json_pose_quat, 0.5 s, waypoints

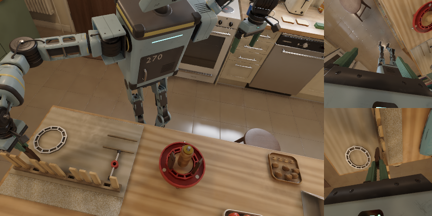R 247 -729 220, 1 0 -100, 77 -64 1, 9. L 352 250 495, 0 0 -100, 0 -100 0, 110. Base. Camera 799 -477 986, -49 36 -79, 50 86 9
{"right": {"position": [0.247, -0.729, 0.220], "rotation": [0.002, 0.907, 0.422, 0.003], "gripper": 0.009}, "left": {"position": [0.352, 0.250, 0.495], "rotation": [0.000, -1.000, -0.001, 0.000], "gripper": 0.110}, "base": [0.000, 0.000, 0.000]}

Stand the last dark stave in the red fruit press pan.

{"right": {"position": [0.282, -0.546, 0.281], "rotation": [-0.001, 0.906, 0.422, 0.004], "gripper": 0.000}, "left": {"position": [0.352, 0.251, 0.495]}}
